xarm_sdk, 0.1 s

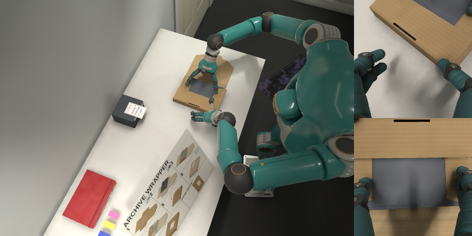R 465 -214 40, 18 46 -87, 95 -30 4, 126, tips 0 -76 145, 12 74 147, -12 75 146. L 452 -57 52, 35 -51 -78, -92 -34 -19, 82, tips 0 49 145, 12 -50 147, -12 -50 146. Base. Camera 509 551 1239, 5 -44 -90, -100 -8 -2
right.set_servo_cartesian([465.0, -214.3, 39.6, 177.4, -29.4, 74.0])
right.set_gripper_position(850)
right.move_thumb(0.0, -75.6, 145.3)
right.move_index(11.5, 74.0, 146.9)
right.move_middle(-11.5, 75.2, 146.4)
left.set_servo_cartesian([451.8, -56.5, 51.9, -166.5, -36.3, -77.8])
left.set_gripper_position(552)
left.move_thumb(0.0, 48.6, 145.4)
left.move_index(11.5, -50.5, 146.5)
left.move_middle(-11.5, -50.2, 146.4)
base.move(0.0, 0.0, 0.0)

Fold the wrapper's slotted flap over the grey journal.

right.set_servo_cartesian([464.2, -212.2, 30.2, 178.5, -29.4, 73.6])
right.set_gripper_position(796)
right.move_thumb(0.0, -68.3, 148.0)
right.move_index(11.5, 73.9, 147.0)
right.move_middle(-11.5, 57.6, 152.2)
left.set_servo_cartesian([454.0, -56.3, 43.9, -164.9, -35.5, -78.2])
left.set_gripper_position(606)
left.move_thumb(0.0, 57.1, 145.9)
left.move_index(11.5, -50.8, 146.5)
left.move_middle(-11.5, -50.0, 146.4)
base.move(-0.1, 0.0, 0.0)
